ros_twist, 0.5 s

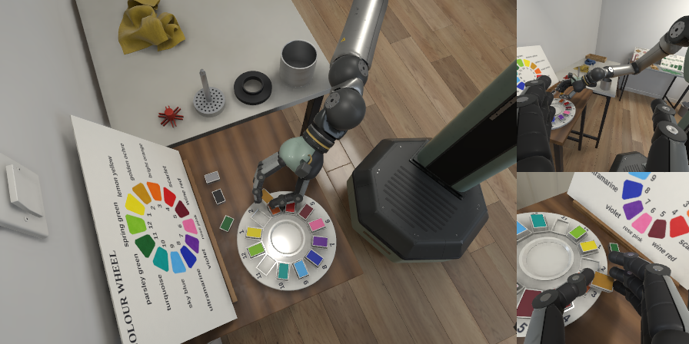R 621 -320 70, 81 -6 -59, 21 -90 39, 19, tips 0 -21 144, 23 16 146, 0 16 146, -23 20 147. L 515 87 327, -24 -97 -7, -97 23 10, 126, tips 0 76 145, 23 -74 147, 0 -74 147, -23 -74 147. Camera 788 -184 748, -27 -26 -93, -69 72 0

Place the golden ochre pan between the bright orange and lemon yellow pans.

right_twist: {linear: {x: 0.057, y: 0.030, z: -0.017}, angular: {x: 0.01, y: 0.00, z: 0.26}}
right_gripper: {position: 0.017}
right_thumb: {thumb_x: 0.000, thumb_y: 0.000, thumb_z: 0.000}
right_index: {index_x: 0.000, index_y: 0.000, index_z: 0.000}
right_middle: {middle_x: 0.000, middle_y: 0.000, middle_z: 0.000}
right_ring: {ring_x: 0.000, ring_y: 0.000, ring_z: 0.000}
left_twist: {linear: {x: 0.000, y: 0.000, z: 0.000}, angular: {x: 0.00, y: 0.00, z: 0.00}}
left_gripper: {position: 0.126}
left_thumb: {thumb_x: 0.000, thumb_y: 0.000, thumb_z: 0.000}
left_index: {index_x: 0.000, index_y: 0.000, index_z: 0.000}
left_middle: {middle_x: 0.000, middle_y: 0.000, middle_z: 0.000}
left_ring: {ring_x: 0.000, ring_y: 0.000, ring_z: 0.000}
